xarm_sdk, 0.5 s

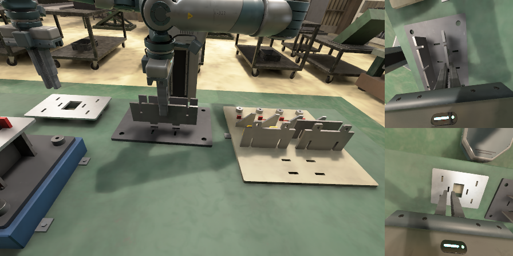R 508 -380 92, 0 0 -100, 1 100 0, 13. L 596 -14 68, -11 1 -99, 99 -4 -11, 6. Camera 1072 50 358, -80 4 -60, 1 100 6
right.set_servo_cartesian([508.4, -380.3, 92.0, 179.8, 0.0, 179.6])
right.set_gripper_position(83)
left.set_servo_cartesian([596.0, -13.8, 67.5, -173.8, 0.0, 87.8])
left.set_gripper_position(39)

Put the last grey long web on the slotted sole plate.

right.set_servo_cartesian([508.0, -380.7, 92.1, 179.8, 0.0, 179.6])
left.set_servo_cartesian([596.1, -13.5, 61.8, -173.8, -0.1, 87.7])
left.set_gripper_position(0)
